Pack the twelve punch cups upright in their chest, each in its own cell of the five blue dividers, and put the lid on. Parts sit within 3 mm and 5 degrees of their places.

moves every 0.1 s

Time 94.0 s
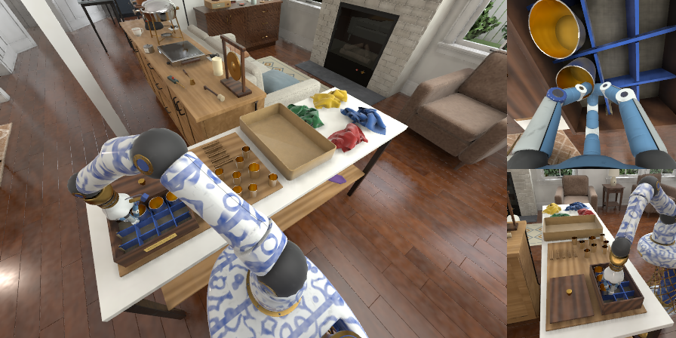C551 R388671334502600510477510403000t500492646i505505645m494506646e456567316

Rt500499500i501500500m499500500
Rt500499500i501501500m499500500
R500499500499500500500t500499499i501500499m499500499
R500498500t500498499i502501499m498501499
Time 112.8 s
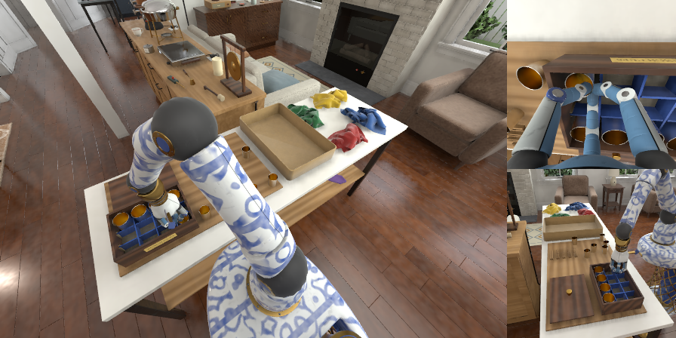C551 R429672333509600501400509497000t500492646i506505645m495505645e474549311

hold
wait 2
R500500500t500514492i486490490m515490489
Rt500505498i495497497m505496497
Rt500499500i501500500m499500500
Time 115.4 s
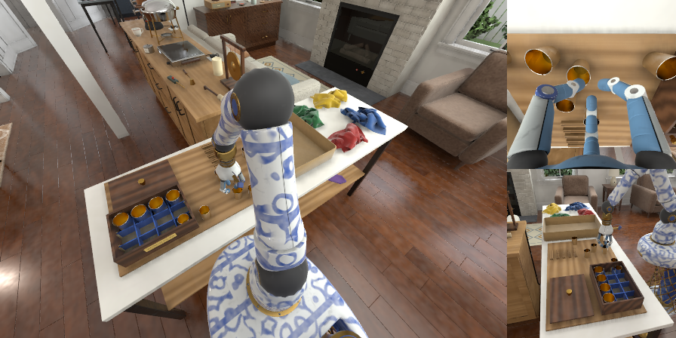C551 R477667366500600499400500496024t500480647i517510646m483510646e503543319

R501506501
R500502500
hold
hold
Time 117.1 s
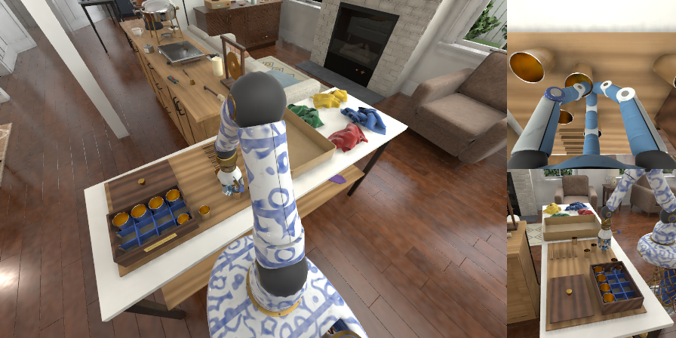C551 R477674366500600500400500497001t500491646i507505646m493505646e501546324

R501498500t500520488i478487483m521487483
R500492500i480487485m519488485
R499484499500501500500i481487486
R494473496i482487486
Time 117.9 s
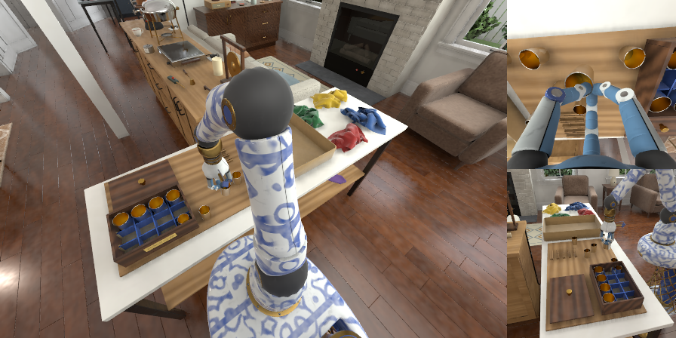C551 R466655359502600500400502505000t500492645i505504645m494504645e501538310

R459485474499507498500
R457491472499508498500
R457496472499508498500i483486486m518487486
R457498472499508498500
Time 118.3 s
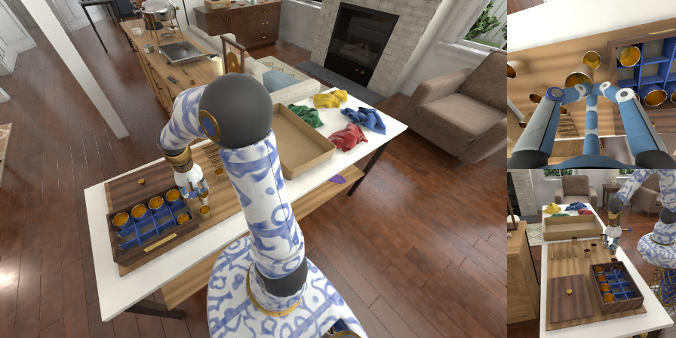C551 R447651347506600499401506516000t500492645i505504645m494504645e494538306

R457499472499508498500
R456500472499508499500
R457501472499507499500
R459501473499507498500
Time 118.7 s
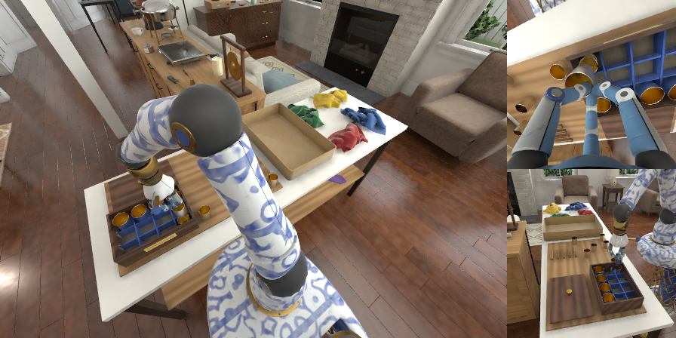C551 R428651334509600497404509527000t500492646i505504645m494504645e484542306

R461501475500507499500
R470501480500506499500
R481501486500504499500i484485487m517487486
R489501493
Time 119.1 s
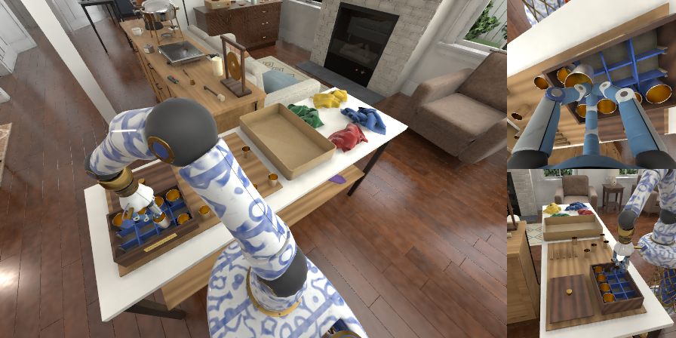C551 R416652327511599497407511535000t500492646i505504645m494504645e475546305

R495501497
R498500499
hold
hold
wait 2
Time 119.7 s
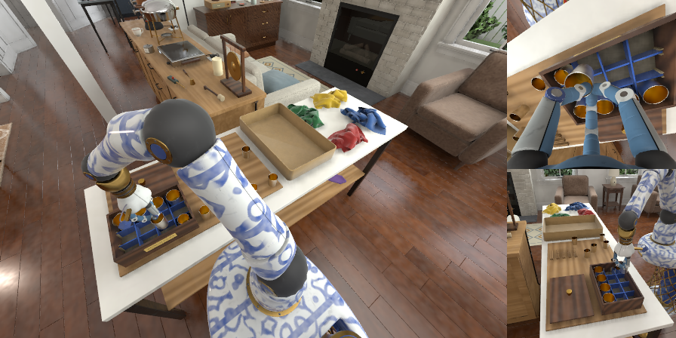C551 R415652326510599497407511535000t500492646i505504645m494504645e474547305

R500507500499501500500
R500517500
R500528500499500501500i485484487m517486487
R500535500
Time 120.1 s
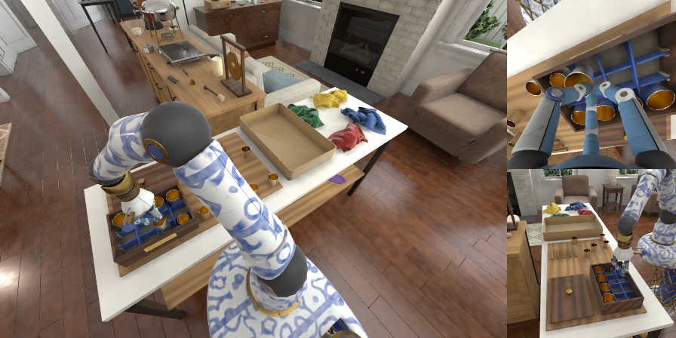C551 R415660326510599495407511535000t500492646i505504645m494504645e471549307

R501534500
R500526500500500500500
R501515500
R501507500
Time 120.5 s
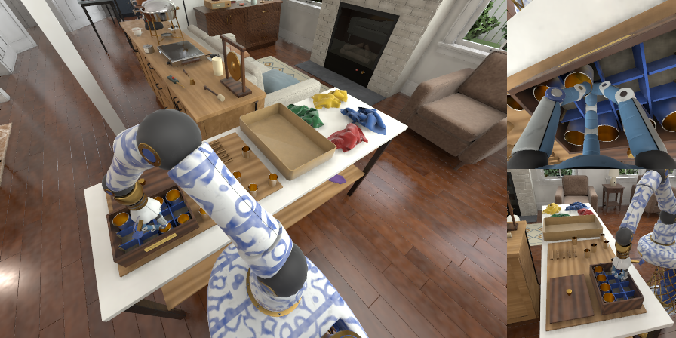C551 R415671326510599495407511535000t500491646i506503645m494503645e466554310

hold
R500500500
Rt500520488i486485487m516487487
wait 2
Rt500510494i492492494m508493494
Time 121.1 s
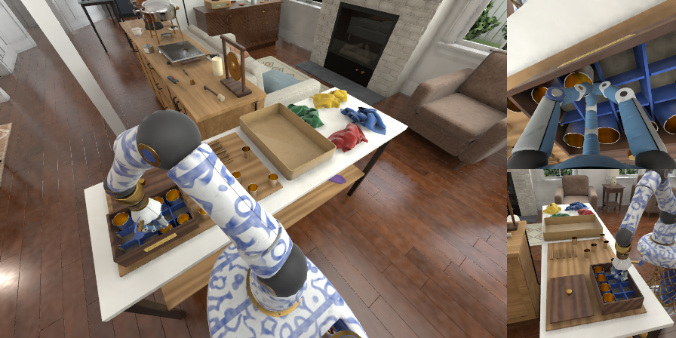C551 R415672326509599495407511535000t500491646i506503645m494503645e466554310

R500500501t500500499i499500500m501500500
Rt500499500i501500500m499500500
Rt500499500i501501500m499501500
Rt500499499i502501499m498501499
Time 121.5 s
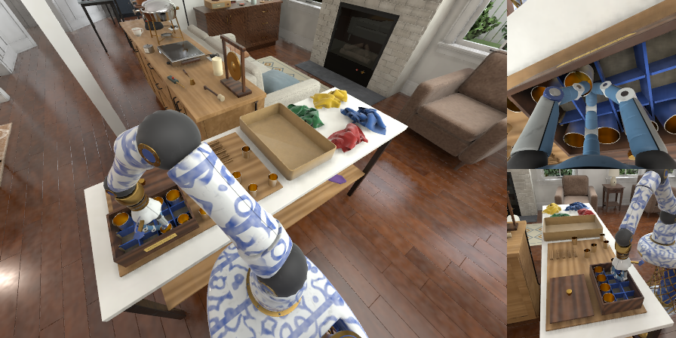C551 R415672326509599495407511535003t500489646i507505646m492504646e466555311

R500498500t500498499i502501499
R500492500t500491500i509505500m492504500
R502485501500499500500t500493501i509505501m492505501
R512480506t500495501
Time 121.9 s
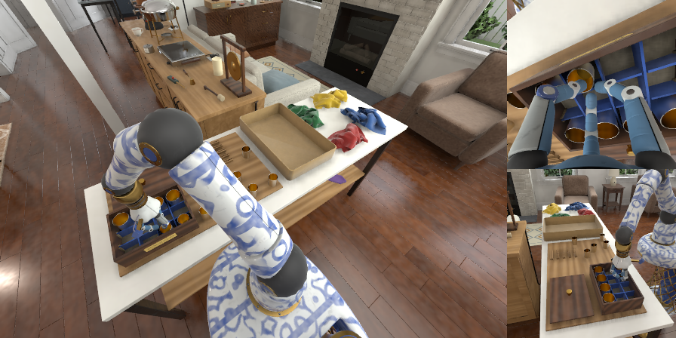C551 R415669327509599495407510535017t500482646i514508645m486508645e468553310

R523480513500500500500
R534485520501500501500m498501501
R542492524501500502500i501500501
R546495526
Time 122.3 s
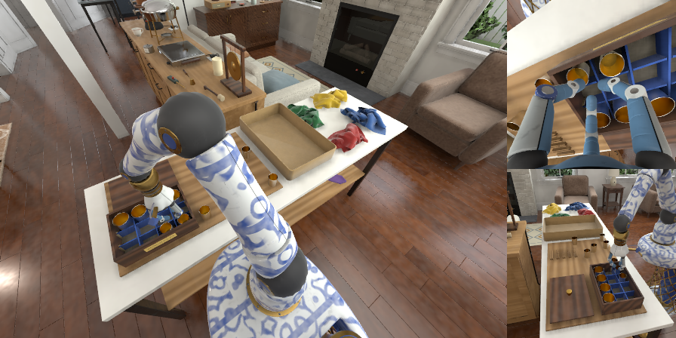C551 R429662334507600496407508535023t500480647i517510646m483510646e479546310

R546497526501500501500
R546499526
R546499526501500501500
R546499526
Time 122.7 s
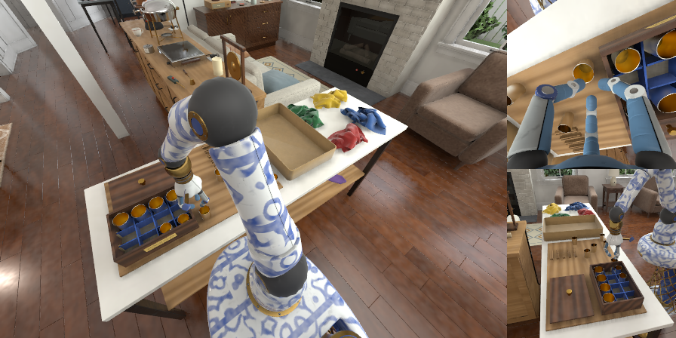C551 R450662346505600497406505535024t500480647i518510647m483510647e490541310

R546500526501501501500
R546501526
R545501526501500501500
R545502526501500501500
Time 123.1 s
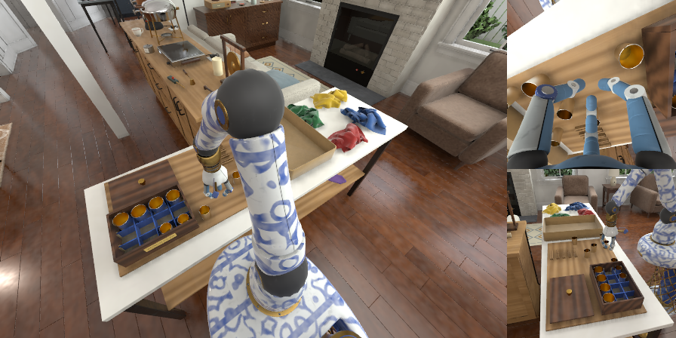C551 R470662357503600498406503535024t500480647i518510647m483510647e499540312

R546504526501500501500
R544506525501500501500
R540508523
R530511517501500500500
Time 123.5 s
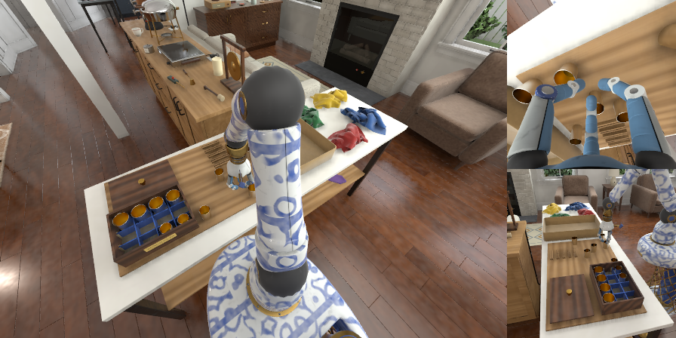C551 R489665368500600499406501535024t500480647i518510647m483510647e507541317

R520512511501500500500
R509508506
R503505502501500500500
hold
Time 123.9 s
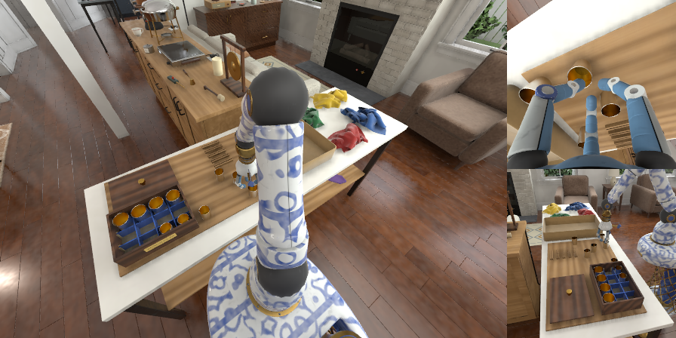C551 R495669371500600500406500535024t500480647i518510647m483510647e509543321

hold
hold
hold
hold
R500506500t500505500i495497500m504497500
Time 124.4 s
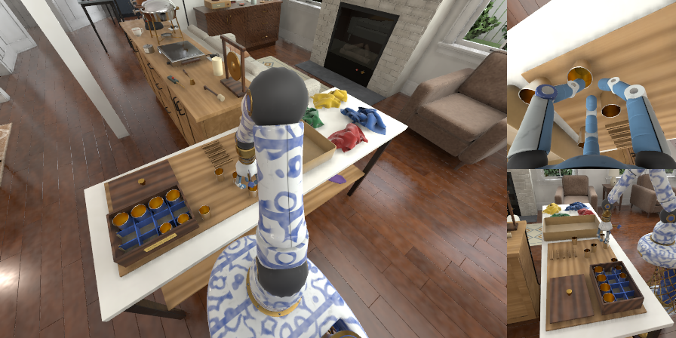C551 R495669371500600500406500535023t500481647i517510647m483510647e509543321

R500511500
R500513500t500505500i495497500m505497500
R500511500t500505500i495497500m505498500
R500506500t500505500i495497500m505498500
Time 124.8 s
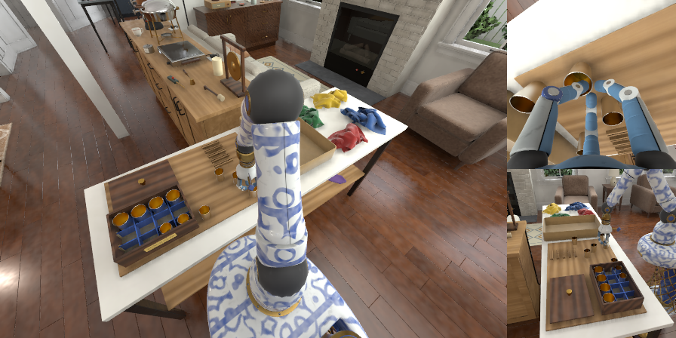C551 R495674371500600500406500535010t500487647i511507647m489507647e508545325

Rt500505500i495497500m505497500
Rt500506500i495497500m505497500
Rt500500499i499499499m503498499
Rt500508496i490494494m509494494
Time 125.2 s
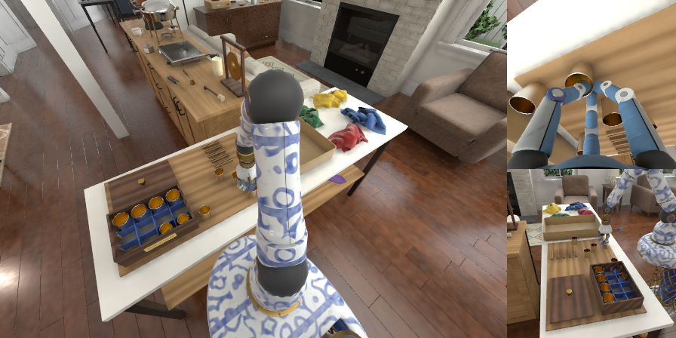C551 R495674371500600500406500535004t500489647i508505648m492505647e508546325

Rt500515491i482489486m517489487
Rt500521487i477485481m522486482
R500497500i478486482m520487484
R499491500t500519488i479486483
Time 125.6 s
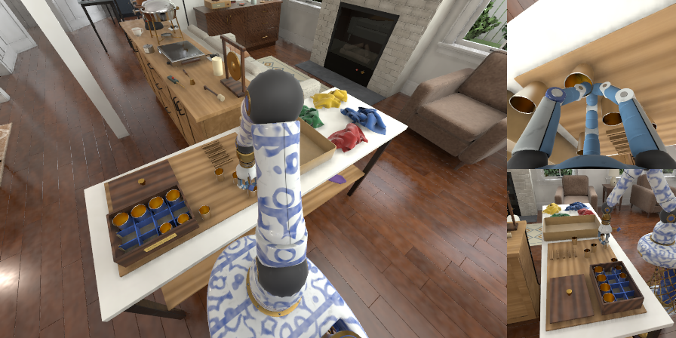C551 R494673371500600500406500535000t500491646i505505645m495504645e508545325

R498484498500501500500m521487484
R492473494500503500500
R483464490499506500500
R472466484498509500500
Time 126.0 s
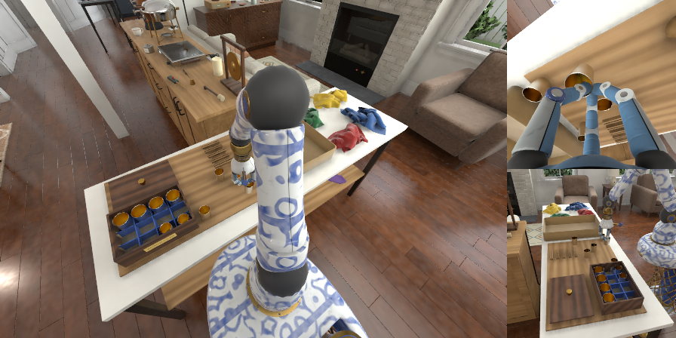C551 R489661368500600500409500542000t500491646i505505645m495504645e507540316

R463472479498512500500
R458480477498514499500
R455486475498515499500
R454491474498515500500
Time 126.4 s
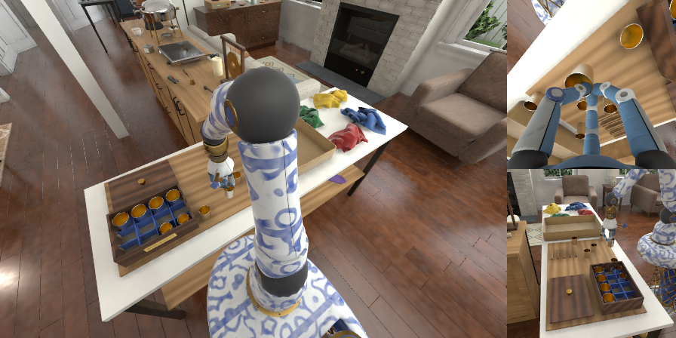C551 R470653357501600497420503560000t500491646i505505645m495504645e502537307

R454493474498516500500
R454496474498516500500
R454498474498515500500
R454499474498516499500
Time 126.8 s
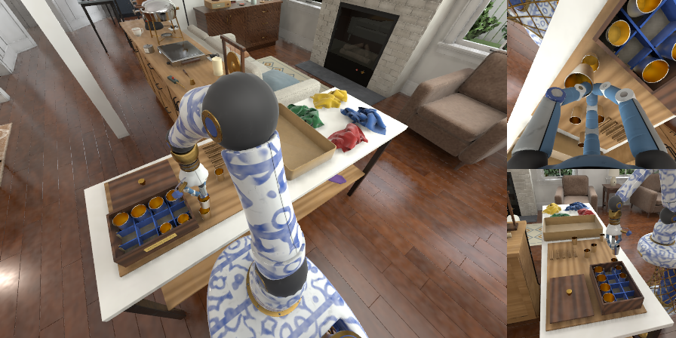C551 R450651346501600495436505577000t500491646i505505645m495504645e495538305

R454500474499516499500
R454500474499516500500
R454499474498516500500
R454500474498516499500
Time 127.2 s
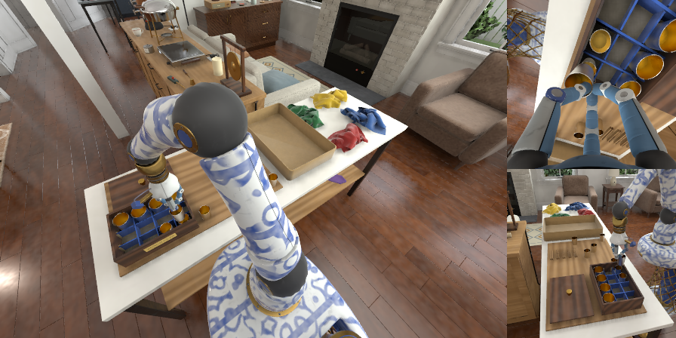C551 R429651334502600493457508590000t500491646i505505645m495504645e486541304

R455501474498515499500
R456501474499515499500
R459500476499514500500
R468501481499511500500
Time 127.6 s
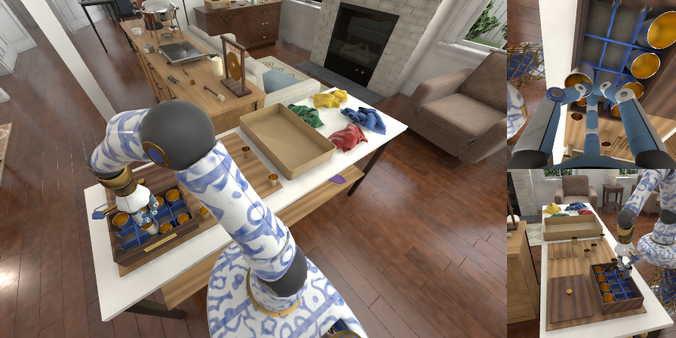C551 R411652324502600491478510597000t500491646i505505645m495504645e474546303

R477501487499508500500
R487501493499505500500
R494501497
hold
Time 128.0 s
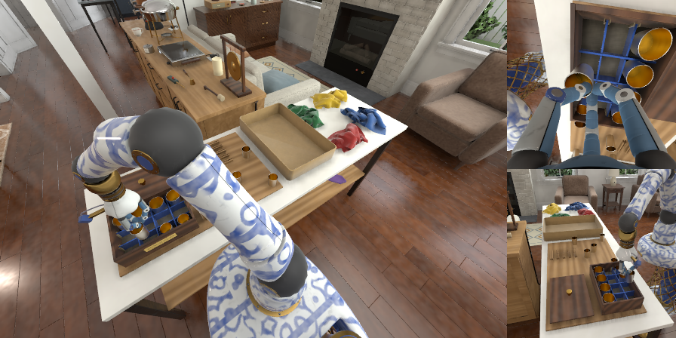C551 R405653321502599490484511598000t500491646i505505645m495504645e469548303

R500499500500500501500
hold
hold
hold
R501507501501500500500
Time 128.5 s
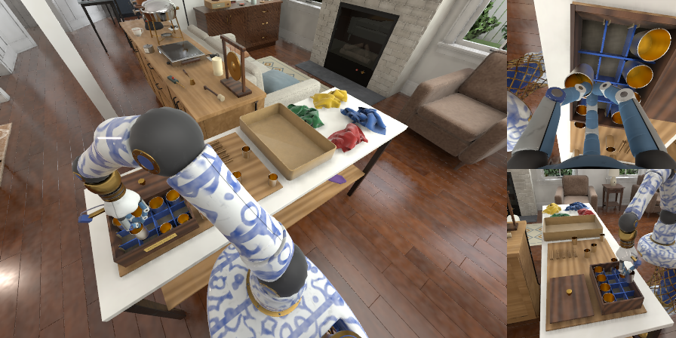C551 R405652321502599490484510598000t500491646i505505645m495504645e470548302

R501516501502500500500
R500528500
R501536500
R501534500
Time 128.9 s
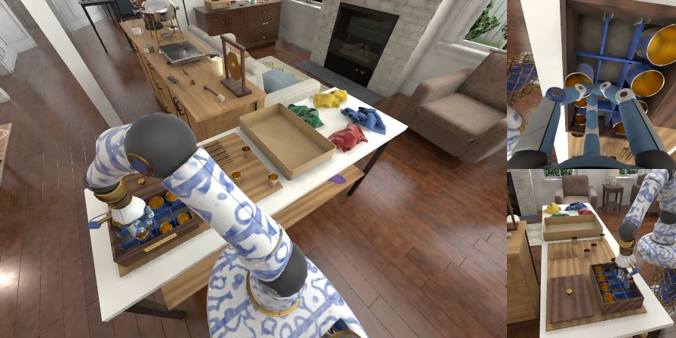C551 R406664321502600491484509598000t500491646i505505645m495504645e465552304

R500525500
R500515500
R500507500
R500502500
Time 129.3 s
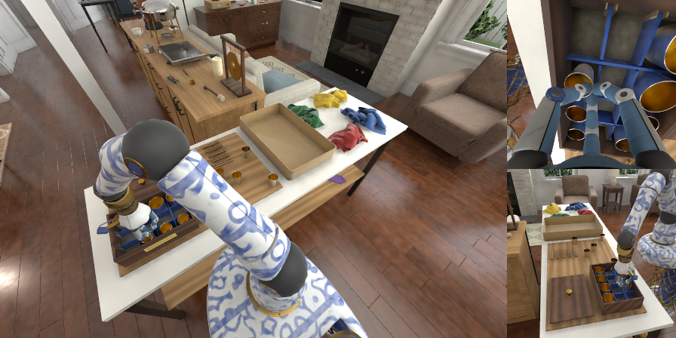C551 R405672321502600492484509598000t500491646i505505645m495504645e462555306

hold
hold
Rt500514492i484489488m516490488
R500500500t500505498i494496497m506496497
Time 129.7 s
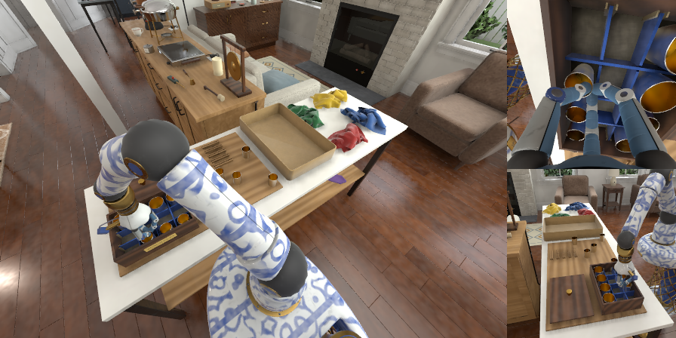C551 R405672321502600492484509598000t500491646i505505645m495504645e462555306

Rt500499500i501500500m499500500
Ri501501500m499501500
Rt500499499i501501499m499501499
R501498499t500499499i501501499m498501499
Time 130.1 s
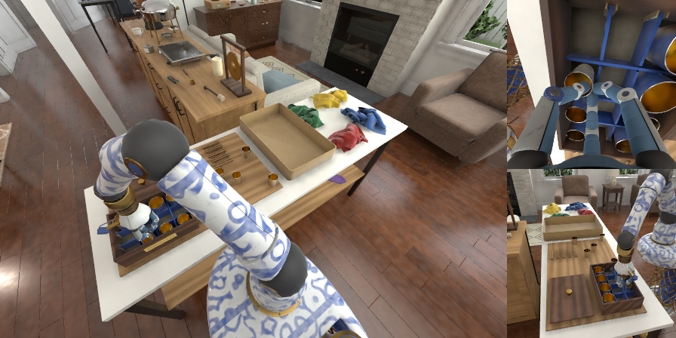C551 R405672321502600492484509598004t500488647i507506646m493506645e462556306

R501492500t500495499i505502500m495502500
R502485501t500491500i508504501m492504501
R510477506501500500500t500493500i508503501m492503501
R521473513
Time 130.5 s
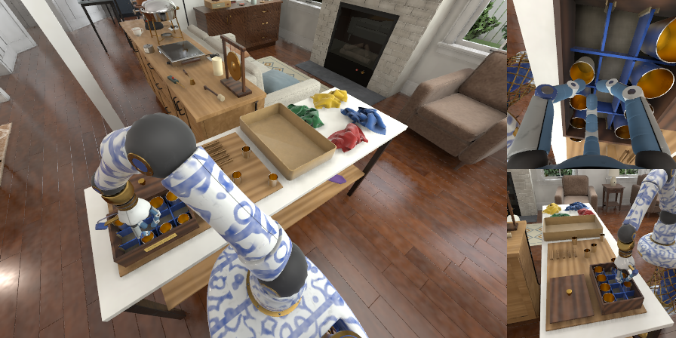C551 R409664323501600492484508598020t500480646i515509646m485509646e466552305

R533478520502500500500i503501500
R541487525502500500500
R544494526502500500500
R544497527502500500500
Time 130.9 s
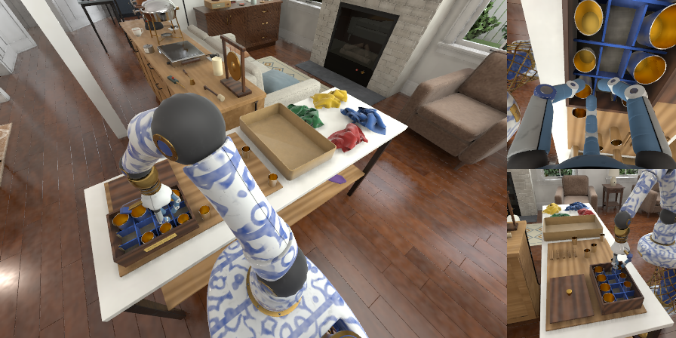C551 R426659333500600495484505599023t500480646i517510646m483510646e478544304

R544500527503500500500
R544504527
R542510526502500499500
R538515523502500499500
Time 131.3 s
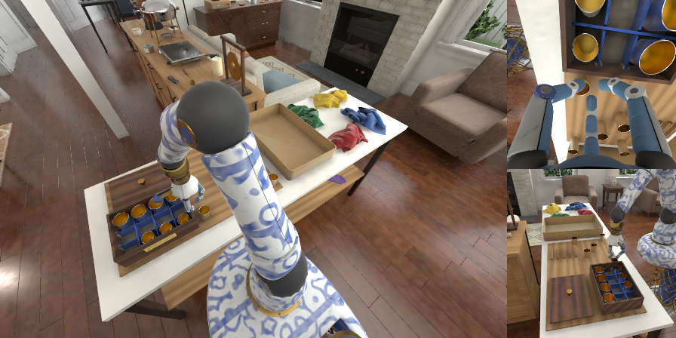C551 R445662345500600499484501599023t500480646i517510646m483510646e486541306

R526517515502500500500
R513516508
R505512503
R502507501
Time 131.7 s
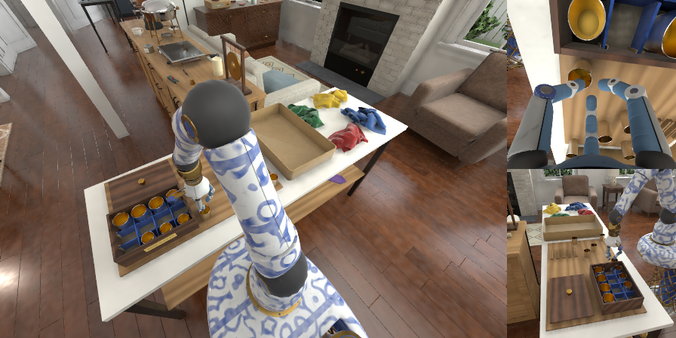C551 R451668348500600500484500599023t500480646i517510646m483510646e487543310

hold
hold
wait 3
R500503500t500504500i497497500m504498500
R501507501
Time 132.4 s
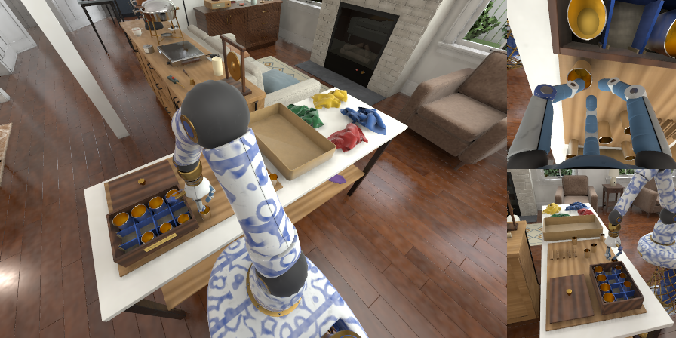C551 R451669348500600500484500599022t500481646i516510646m484509646e486543311

R501510501t500504500i496498500
R500511500t500504500i496498500m504498500
R500509500t500504500i496498500m504498500
R500505500t500504500i496498500m504498500
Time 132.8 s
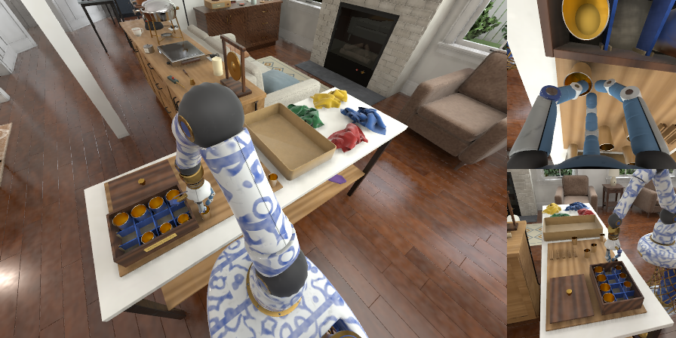C551 R451674348500600500484500599011t500487646i512507646m489507646e484545313

Rt500504500i496498500m504498500
Rt500504500i496498500m504498500
Rt500502500i496497500m504497500
Rt500499500i498498500m500499500
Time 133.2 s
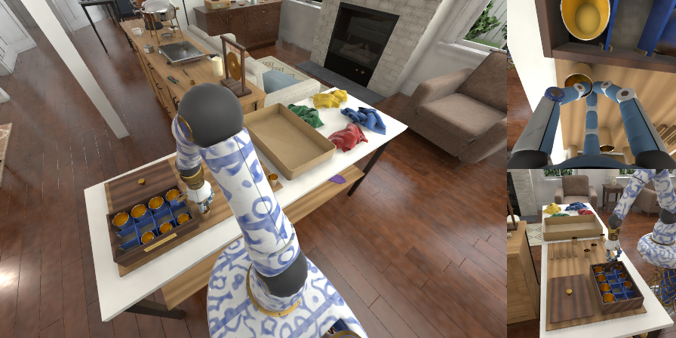C551 R451674348500600500484500599004t500490647i508505647m492505647e484545314

Rt500507496i492495494m509494494
R500498500t500515492i484490488m517490488
R500491500t500520488i479487483m523487482
R500482500m521487483
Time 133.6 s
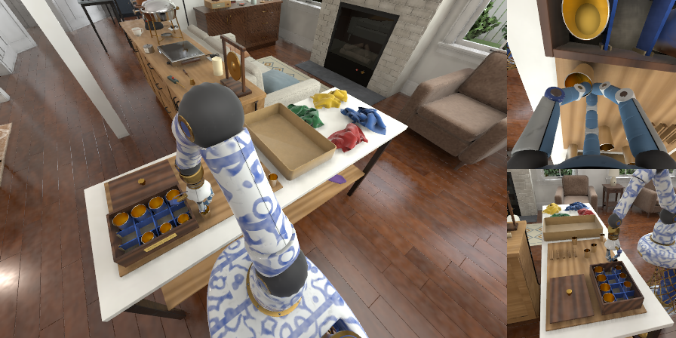C551 R451673348500600500484500599000t500491646i505504645m494504646e484545313

R500468500t500518489i481488485
R499457499
R493454495m520487484
R483458489499500499500
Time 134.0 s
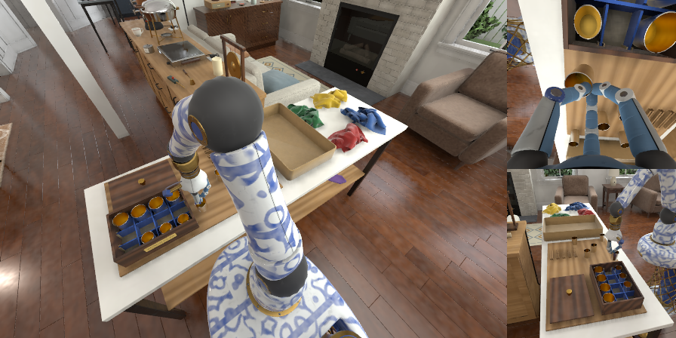C551 R450656348500600500484500599000t500491646i505504645m494504645e491538304

R469475481498500499500
R458491475497500499500
R454499472497500500500
R454501472497500500500
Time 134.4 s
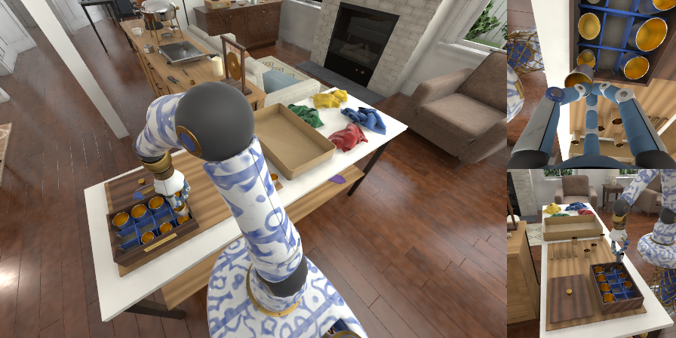C551 R433649337501600497484503599000t500491646i505504645m494504645e487539301

R453500471
R454500472498500500500
R454500471497500500500
R453500472497500501500i482487486m520486484
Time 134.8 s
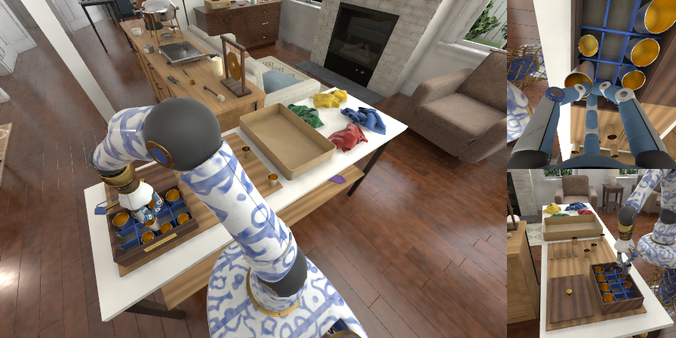C551 R413649325502600494484507598000t500491646i505504645m494504645e475544301

R454500473497500501500
R458501474
R467504479498500500500
R478506486
